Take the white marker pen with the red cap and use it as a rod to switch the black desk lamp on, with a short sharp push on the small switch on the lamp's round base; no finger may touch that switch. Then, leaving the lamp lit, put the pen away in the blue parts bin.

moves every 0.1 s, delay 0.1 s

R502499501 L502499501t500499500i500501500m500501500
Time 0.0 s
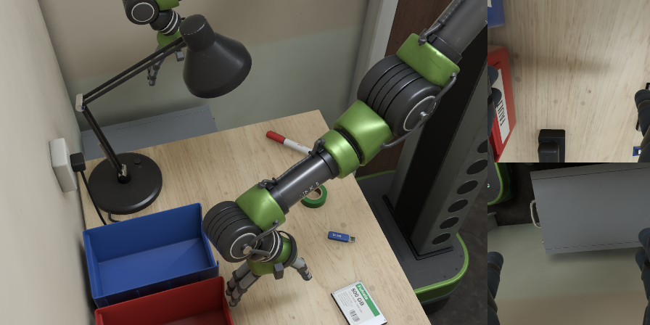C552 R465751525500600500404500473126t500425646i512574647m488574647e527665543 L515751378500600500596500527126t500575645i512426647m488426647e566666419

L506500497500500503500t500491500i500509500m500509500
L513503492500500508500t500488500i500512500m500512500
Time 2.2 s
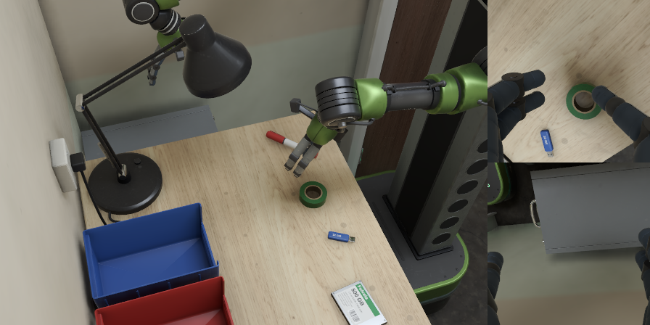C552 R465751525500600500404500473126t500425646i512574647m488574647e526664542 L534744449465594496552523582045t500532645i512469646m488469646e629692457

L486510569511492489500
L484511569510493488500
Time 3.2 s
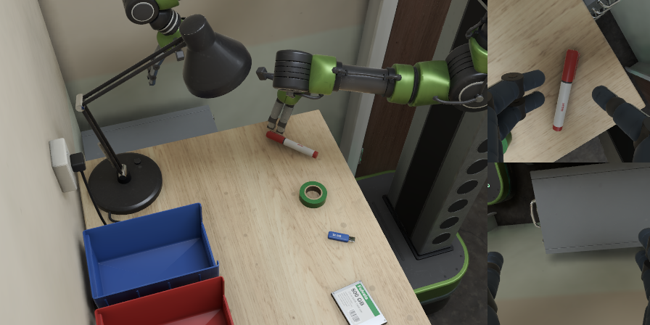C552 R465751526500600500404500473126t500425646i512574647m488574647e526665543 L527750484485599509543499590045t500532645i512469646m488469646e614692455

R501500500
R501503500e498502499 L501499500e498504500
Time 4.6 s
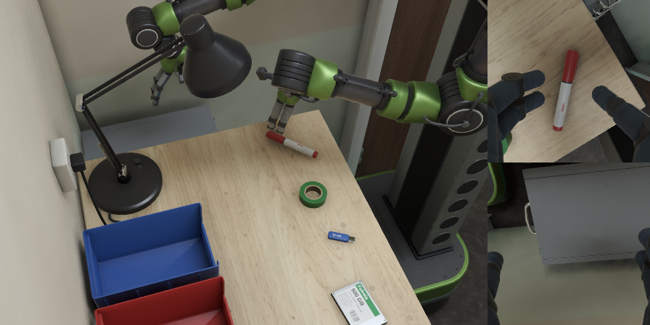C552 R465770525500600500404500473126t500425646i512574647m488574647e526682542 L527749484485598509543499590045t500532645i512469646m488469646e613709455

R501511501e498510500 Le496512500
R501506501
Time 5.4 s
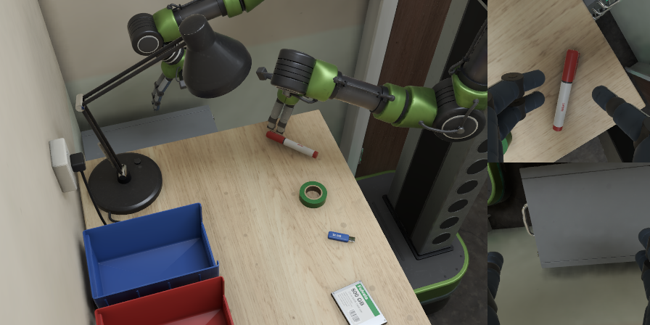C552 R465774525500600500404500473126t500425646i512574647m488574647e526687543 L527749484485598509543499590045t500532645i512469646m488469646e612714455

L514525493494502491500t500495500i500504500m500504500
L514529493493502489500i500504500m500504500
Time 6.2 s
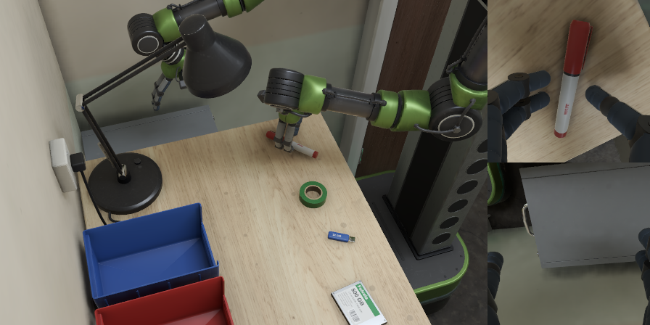C552 R465774525500600500404500473126t500425646i512574647m488574647e526687543 L532766481500600500546500589033t500525645i512475646m488475646e611714456

Lt500502501
Lt500497501i500504500m500504500
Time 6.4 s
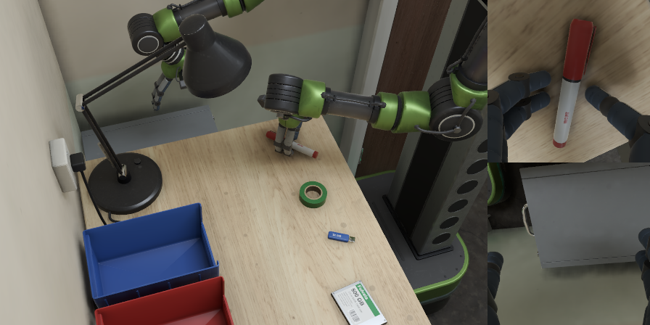C552 R465774525500600500404500473126t500425646i512574647m488574647e526687543 L533768481500600500546500589033t500525645i512475646m488475646e611714456

hold
Lt500496500i500504500m500504500
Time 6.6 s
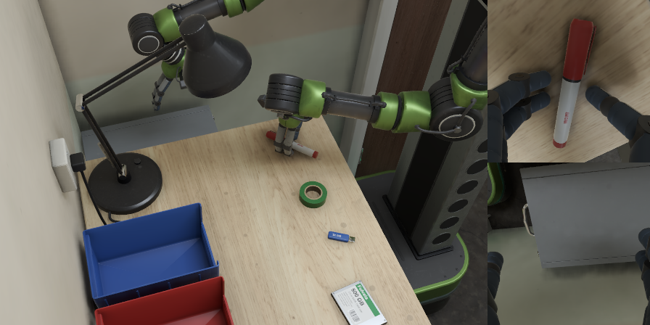C552 R465774525500600500404500473126t500425646i512574647m488574647e526687542 L533768481500600500546500589033t500525645i512475646m488475646e611714456

Lt500496500i500504500m500504500
Lt500495500i500504500m500504500
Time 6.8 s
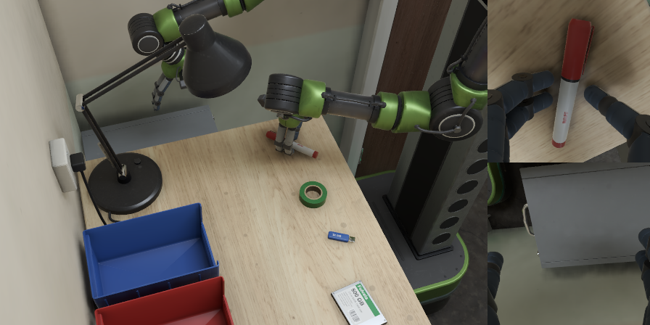C552 R465774526500600500404500473126t500425646i512574647m488574647e526687542 L533768481500600500546500589028t500524645i512478646m488478646e611714456

Li500504500m500504500
Li500504500m500504500
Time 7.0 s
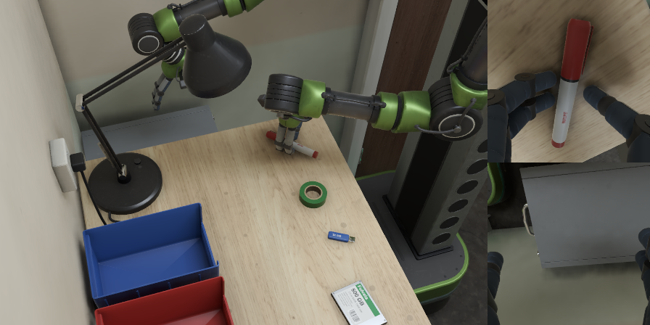C552 R465774526500600500404500473126t500425646i512574647m488574647e526687542 L533768482500600501546500589025t500523645i512481646m488481646e610714456

Lt500495500i500504500m500504500
Li500504500m500504500
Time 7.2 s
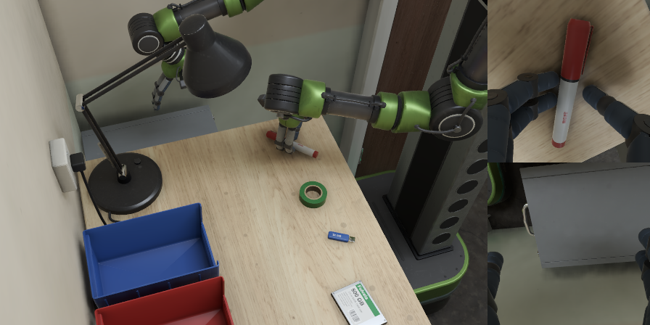C552 R465774526500600500404500473126t500425646i512574647m488574647e526687542 L533768482500600501546499589023t500522646i512483646m488482646e610714456

Lt500495500i500504500m500504500
Lt500494500i500504500m500504500
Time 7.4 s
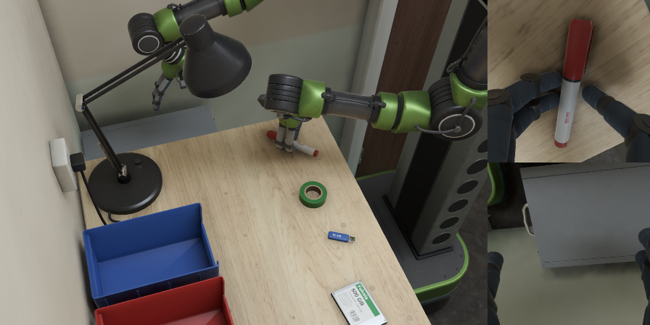C552 R465774526500600500404500473126t500425646i512574647m488574647e526687542 L533768482500600501546499589020t500522646i512485646m488485646e610714456

Li500504500m500504500
Lt500494499i500504500m500504500
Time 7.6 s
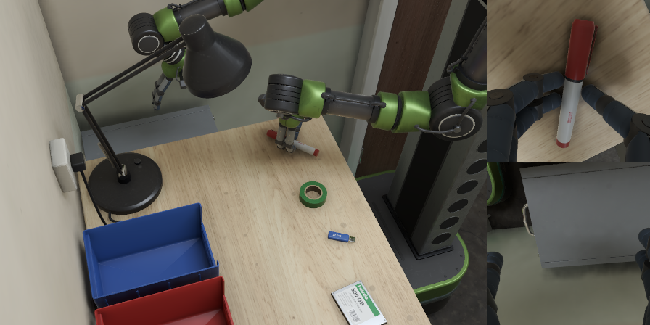C552 R465774526500600500404500473126t500425646i512574647m488574647e526687542 L533768482500600501546499589017t500521646i512487646m488487646e610714456

Lt500493499i500505500m500505500
Lt500498499i500505500m500500501
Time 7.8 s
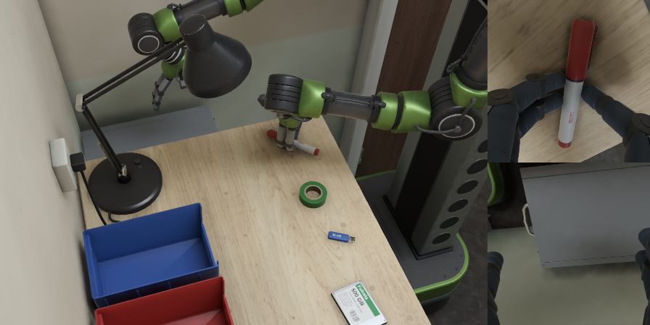C552 R465774526500600500404500473126t500425646i512574647m488574647e526687542 L533768482500600501546499589015t500520646i512489647m488488647e610714456

Lt500491497i500505498m500505498
Lt500482493i500510495m500511495
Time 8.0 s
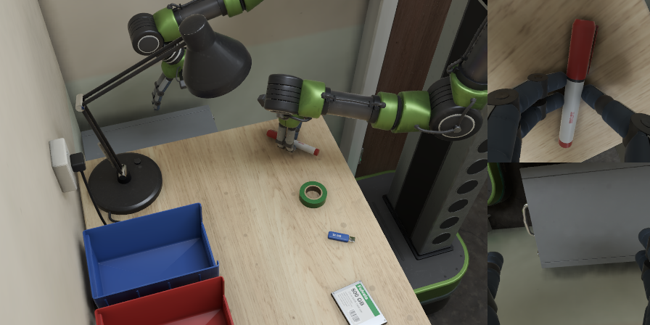C552 R465774526500600500404500473126t500425646i512574647m488574647e526687542 L533768481500600501546499589014t500521646i512490647m488489647e610714456

L501504499t500475489i500515492m500515492
Lt500477490
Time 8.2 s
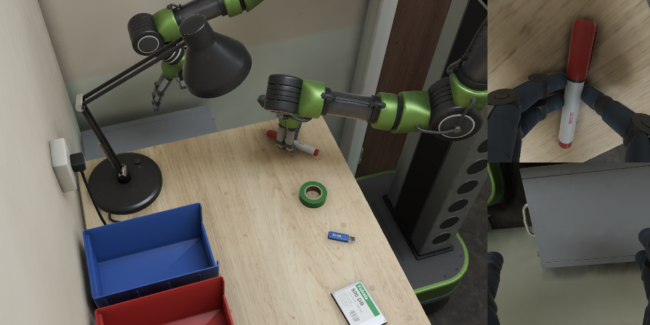C552 R465774525500600500404500473126t500425646i512574647m488574647e526687542 L533768481500600501546500589012t500519645i512491646m488490646e610714456

Lm500515493
Lt500479491
hold
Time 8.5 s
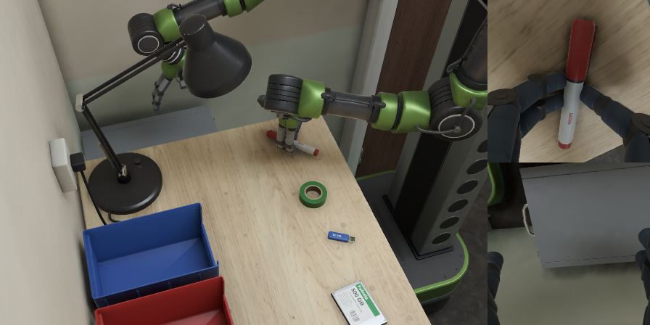C552 R465774526500600500404500473126t500425646i512574647m488574647e526687542 L533768481500600500546500589011t500518644i512491646m488490646e610714456

hold
L500492498500499501500
L497480497500498503500
L487467496502497510500
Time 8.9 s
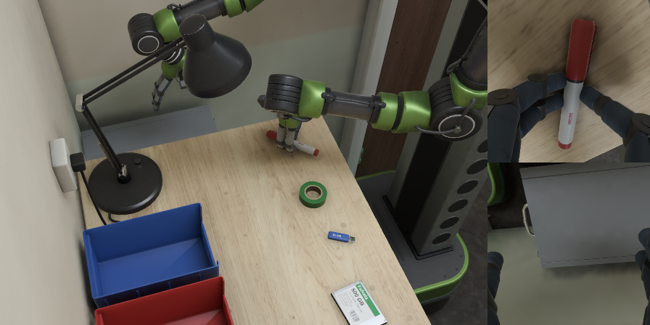C552 R465774525500600500404500473126t500425646i512574647m488574647e526687542 L532768481500600500545500589011t500518644i512490646m488490646e611714456

L478460494503496517500
L468461492505495522500
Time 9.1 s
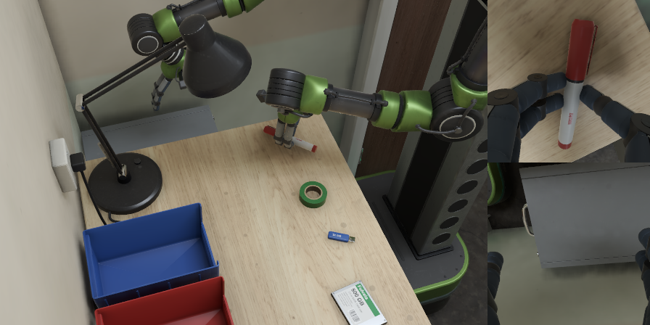C552 R465774525500600500404500473126t500425646i512574647m488574647e526687542 L530762480494600501544501590011t500518644i512490646m488490646e611714455

L462464490506495524500
L457471489506496524500
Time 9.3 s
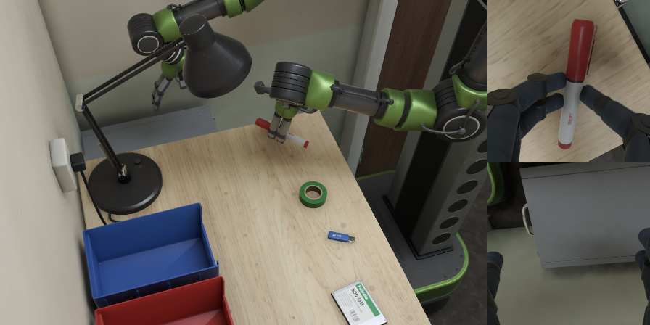C552 R465774525500600500404500473126t500425646i512574647m488574647e526687543 L524756479481598504541504591011t500518644i512490646m488490646e612714455

L454476488506496524500
L451481488506496525500
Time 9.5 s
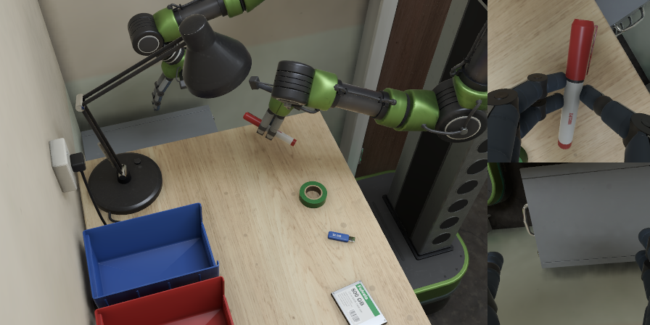C552 R465774525500600500404500473126t500425646i512574647m488574647e526687543 L514750477465593508537506593011t500518644i512490646m488490646e612714455

L451484488507496525500
L450488488507496525500
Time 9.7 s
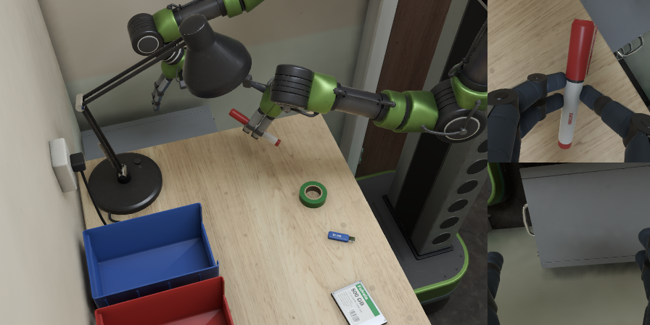C552 R465774525500600500404500473126t500425646i512574647m488574647e526687543 L508748476456589510535507593011t500518644i512490646m488490646e612714454

L450490488507496525500
L450493489507496525500
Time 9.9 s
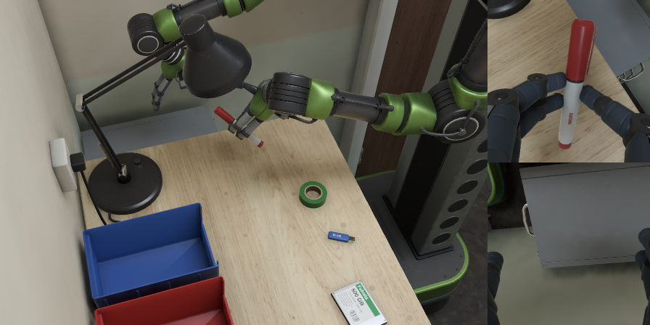C552 R465774525500600500404500473126t500425646i512574647m488574647e526687543 L499746474444582512532508594011t500518644i512490646m488490646e611714454

L450495489507496525500
L450496490507496525500
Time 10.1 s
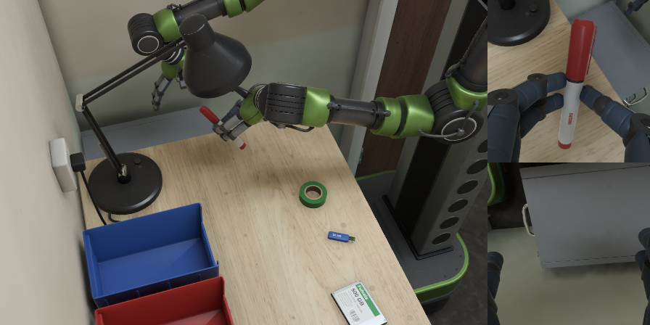C552 R465774525500600500404500473126t500425646i512574647m488574647e526687543 L488744472430570515528508596011t500518644i512490646m488490646e608714453

L450497490507496525500
L450498491506495525500
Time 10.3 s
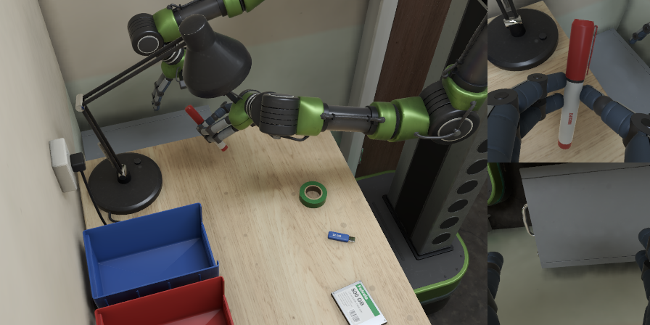C552 R465774525500600500404500473126t500425646i512574647m488574647e526687543 L479743471421559516525508597011t500518644i512490646m488490646e606713453

L449498492506494524500
L449499492506493524500
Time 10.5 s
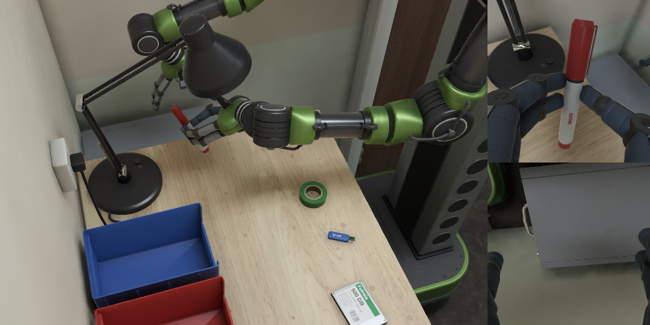C552 R465774525500600500404500473126t500425646i512574647m488574647e526687543 L473743470415550516522507597011t500518644i512490646m488490646e604713453

L448500493506492523500
L446500493506490523500
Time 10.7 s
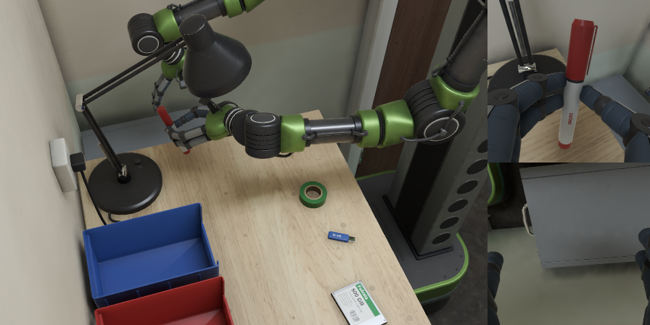C552 R465774525500600500404500473126t500425646i512574647m488574647e526687543 L462742468407534513516506599011t500518644i512490646m488490646e596711452

L446500494506488521500
L452501495506487517500t500480492i500516492m500516493
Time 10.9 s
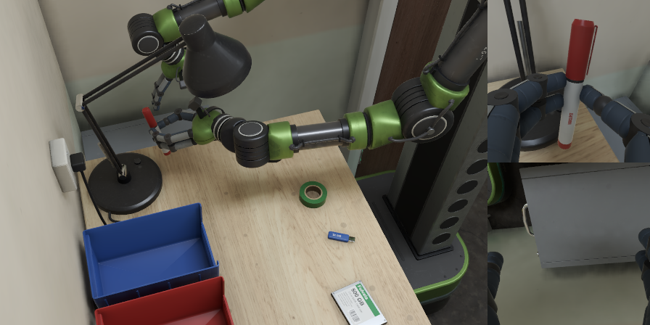C552 R465774525500600500404500473126t500425646i512574647m488574647e526687543 L455742467404525510511505599011t500518644i512490646m488490646e593710452

L462501497505488512500
L477501498503492507500
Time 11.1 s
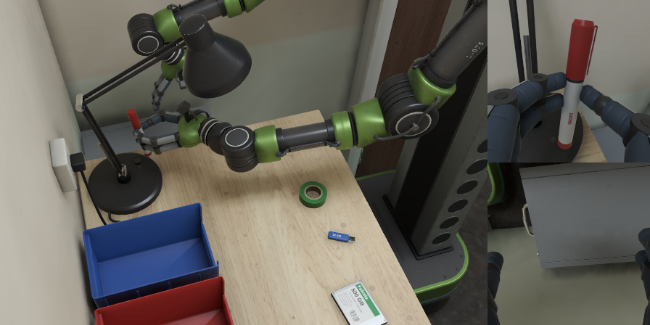C552 R465774525500600500404500473126t500425646i512574647m488574647e526687543 L446742466401515503504502600011t500518644i512491646m488490646e585708452

hold
hold
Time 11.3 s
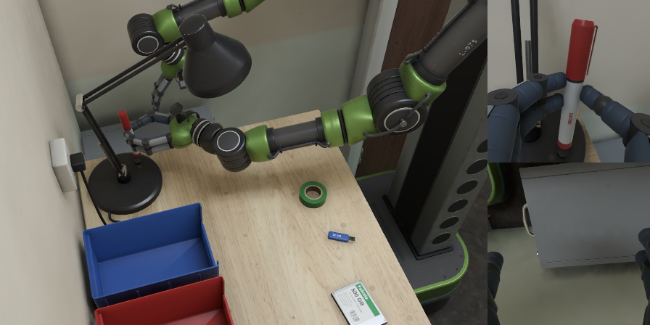C552 R465774525500600500404500473126t500425646i512574647m488574647e527687543 L442742466401511499499500600011t500518644i512491646m488490646e580705452

hold
hold
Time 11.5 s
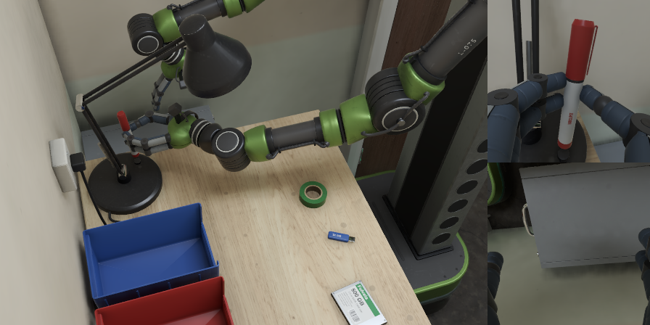C552 R465774525500600500404500473126t500425646i512574647m488574647e527687543 L442742466401511498498500600011t500518644i512491646m488490646e579705453

hold
hold
hold
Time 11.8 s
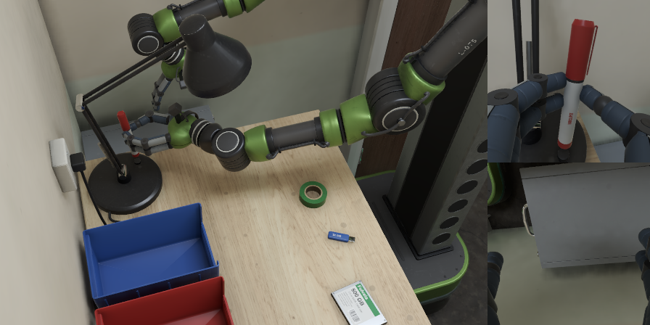C552 R465774525500600500404500473126t500425646i512574647m488574647e526687543 L442742466401511499499500600011t500518644i512491646m488490646e578705453

L502498501
hold
hold
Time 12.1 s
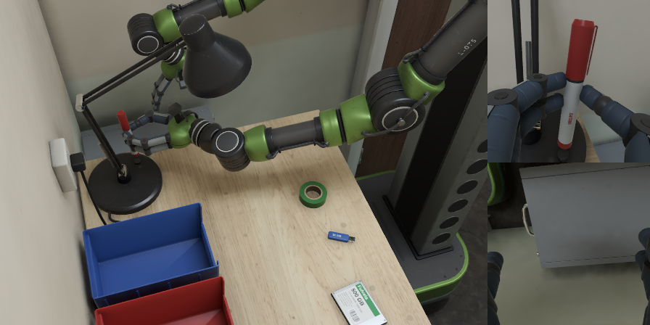C552 R465774525500600500404500473126t500425646i512574647m488574647e526687543 L442742466401511499499500600011t500518644i512491646m488490646e579705453

hold
hold
L501516500
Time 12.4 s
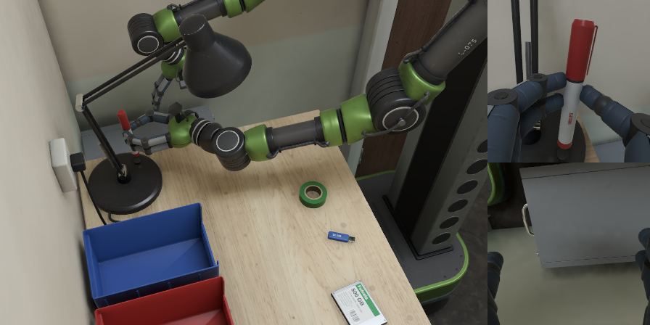C552 R465774525500600500404500473126t500425646i512574647m488574647e526687543 L442742466401511499499500600011t500518644i512491646m488490646e579705453

L501531500
L501530499
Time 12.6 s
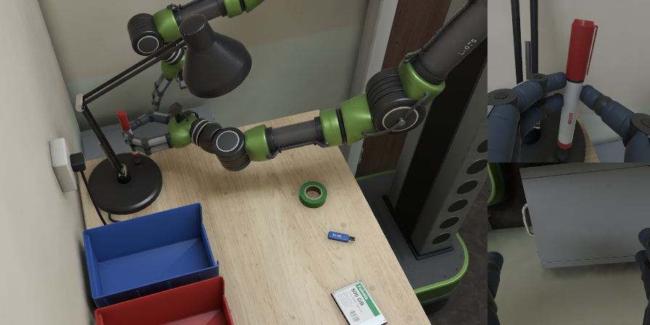C552 R465774525500600500404500473126t500425646i512574647m488574647e526687543 L442743466401511499499500600011t500518644i512491646m488490646e578704453

L501515499
L502489499
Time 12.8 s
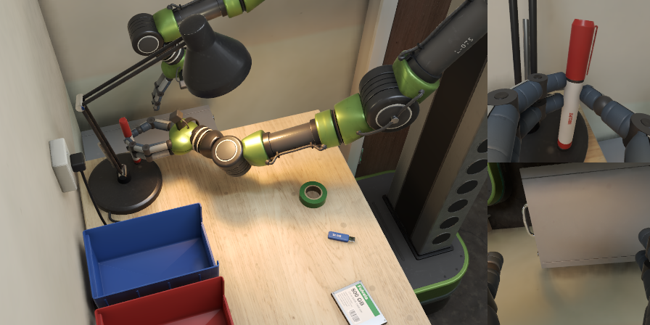C552 R465774525500600500404500473126t500425646i512574647m488574647e526687543 L442749466401510499499500600011t500518644i512490646m488490646e574702452

L504473499
L503470499
